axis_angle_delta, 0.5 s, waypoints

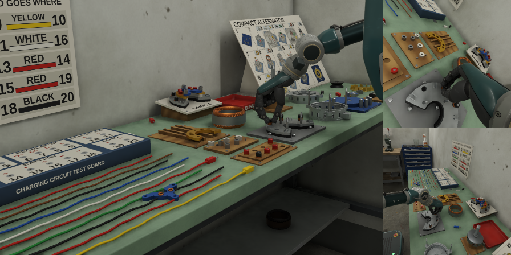R 527 -275 35, -1 0 -100, 91 41 -1, 6, tips 15 35 125, 24 54 126, 6 57 125, -10 43 56, -22 42 51. Base. Camera -178 815 368, 66 -71 -27, -74 -67 -4

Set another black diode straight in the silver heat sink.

position: 0.0 0.0 -0.1; rotation: 0.06 0.99 -0.09 0.1; gripper: 1.8; thumb: 0.0 -0.8 0.0; index: 0.0 0.9 0.0; middle: 0.0 0.7 0.0; ring: 0.0 -0.1 0.1; little: 0.0 -0.1 0.1
base: 0.0 0.1 0.0
